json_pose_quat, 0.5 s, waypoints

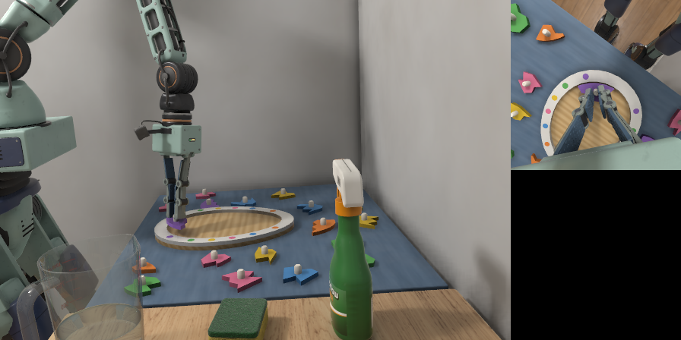R 359 -18 66, -9 -11 -99, -76 65 0, 12. Base. Camera 542 -1088 373, -1 98 -21, 100 -1 -6
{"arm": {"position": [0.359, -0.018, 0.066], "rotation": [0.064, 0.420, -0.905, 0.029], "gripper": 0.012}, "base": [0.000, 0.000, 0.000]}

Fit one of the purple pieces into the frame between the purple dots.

{"arm": {"position": [0.357, -0.020, 0.043], "rotation": [0.064, 0.421, -0.904, 0.029], "gripper": 0.000}}
